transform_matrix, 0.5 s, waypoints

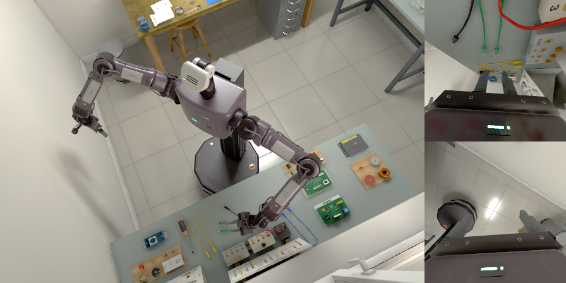R 403 -592 211, 0 0 -100, 0 -100 0, 110. L 445 346 111, 45 -55 -71, 77 63 0, 30. Base. Camera 585 482 1729, -28 -28 -92, -54 84 -9
right matrix: 1.000 0.000 -0.003 0.403 0.000 -1.000 0.003 -0.592 -0.003 -0.003 -1.000 0.211; gripper: 0.110
left matrix: -0.448 0.773 0.449 0.445 0.548 0.634 -0.546 0.346 -0.707 0.002 -0.708 0.111; gripper: 0.030
base: 0.000 0.000 0.000

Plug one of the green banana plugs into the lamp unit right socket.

right matrix: 1.000 0.000 -0.003 0.403 0.000 -1.000 0.002 -0.591 -0.003 -0.002 -1.000 0.211
left matrix: -0.443 0.779 0.442 0.474 0.552 0.626 -0.550 0.312 -0.706 0.000 -0.708 0.030; gripper: 0.019
